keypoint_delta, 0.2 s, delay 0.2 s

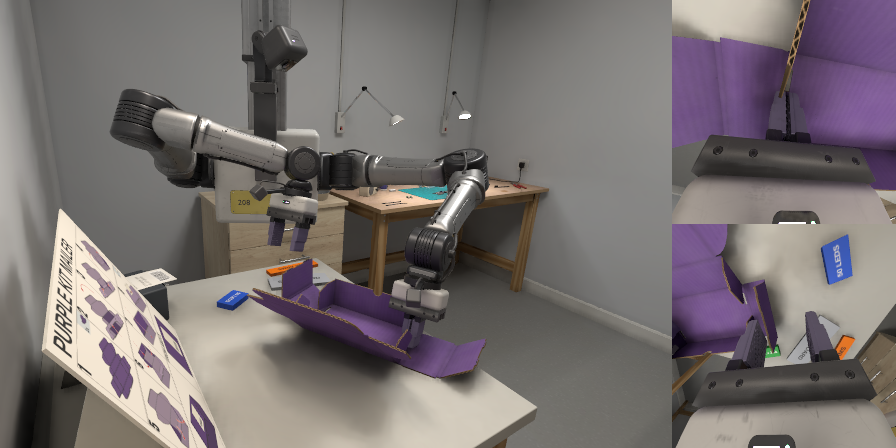R -96 289 804, -15 95 -27, -85 1 52, 50. L 160 415 649, -15 96 -25, -85 0 52, 2. Base. Camera 437, 1 29 96, 100 -4 0

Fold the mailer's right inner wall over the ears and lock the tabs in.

R494545502499501501499500501 L498509505502500494494500499 B500500500
